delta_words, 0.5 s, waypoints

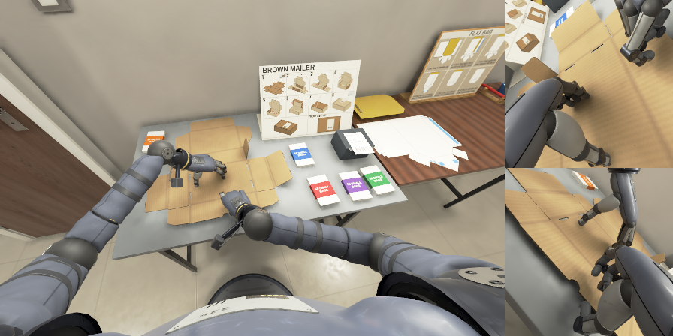R -75 616 266, -10 98 16, -53 -19 82, 26, tips 16 19 106, 16 75 108, 6 43 74, -10 40 66, -21 39 59. L -162 612 389, -1 100 2, -93 0 -37, 90, tips 14 4 125, 20 -99 125, 2 -103 124, -12 -100 122, -27 -98 105. Base. Head -6 54. Camera 627, 0 81 59, 100 0 0

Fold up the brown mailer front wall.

R left 2 down 14 away 11 tipnear 4 tipright 3 close 1t500500500i500501500m500500500r500500500l500500500 L left 2 down 16 near 6 tipnear 2 cw 1 tipleft 2 close 1t501500500i501500500m503503502r500500500l500498500 B500500500 E501500
